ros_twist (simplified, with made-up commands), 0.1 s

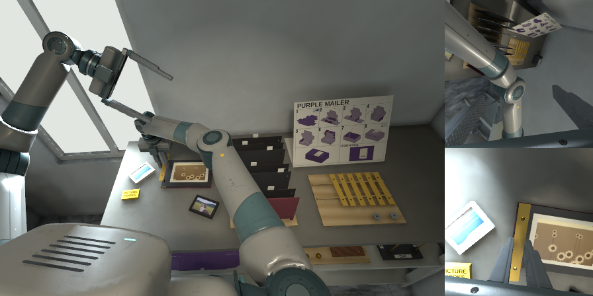R 725 95 70, 1 0 -100, -15 -99 0, 20. L 598 -2 513, -25 -80 -54, 35 -60 72, 127. Base. Camera 19 -142 907, 67 -3 -74, -12 -99 -6

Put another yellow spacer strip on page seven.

right_twist: {linear: {x: -0.003, y: 0.000, z: -0.060}, angular: {x: 0.00, y: 0.00, z: 0.00}}
right_gripper: {position: 0.000}
left_twist: {linear: {x: 0.000, y: 0.000, z: 0.000}, angular: {x: 0.00, y: 0.00, z: 0.00}}
left_gripper: {position: 0.127}
cmd_vel: {linear: {x: 0.000, y: 0.000}, angular: {z: 0.00}}
